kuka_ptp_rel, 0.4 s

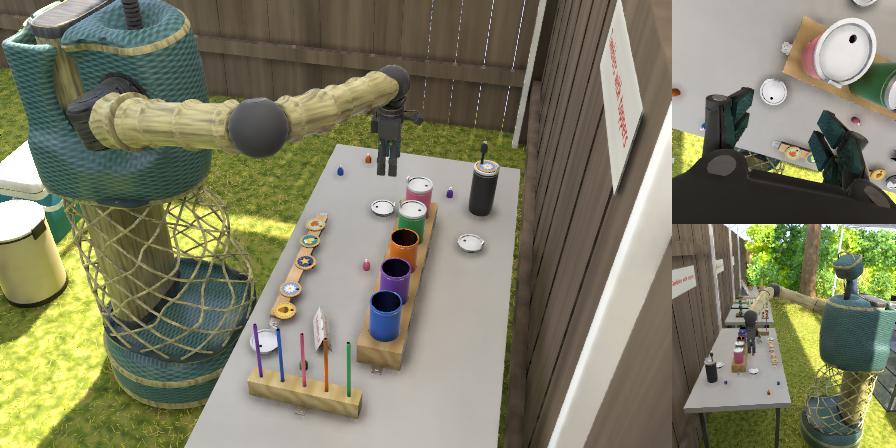R joints 107 18 74 99 104 78 -113, 700 101 184, 1 -1 -100, 17 -98 1, 83. Torso joints 561. Base. Camera 1066 -1312 1147, -27 73 -63, 94 34 -1

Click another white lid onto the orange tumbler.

PTP_REL {A1 -5.38, A2 -2.25, A3 -3.09, A4 0.40, A5 -5.62, A6 -4.73, A7 1.18}
